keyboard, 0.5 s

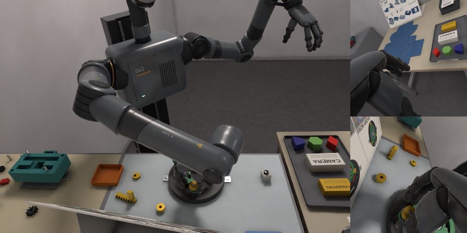R -22 589 459, 1 100 -1, -83 1 56, 37, tips 16 20 123, 26 73 124, 6 76 125, -13 40 67. L 435 381 930, 0 100 0, -52 0 86, 96, tips 17 13 122, 29 -106 123, 6 -107 125, -18 -107 121. Base. Camera 663, -7 58 81, 99 12 0

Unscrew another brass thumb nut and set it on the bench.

R> d2 s1 i1 e57 x2 middle 0 -1 0 L> w1 B 0 0 0.3
